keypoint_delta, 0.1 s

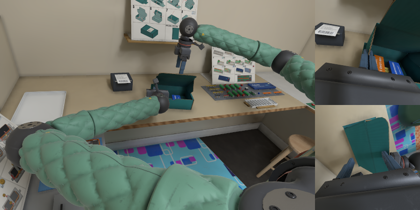R 169 377 933, 0 100 -1, 9 -1 -100, 82. L 54 501 902, -9 19 98, 100 -1 9, 2. Base. Camera 600, 7 56 83, 99 -13 0

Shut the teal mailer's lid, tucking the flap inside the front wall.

R501511492499499504500499495 L501500500495498499504498500 B500500500
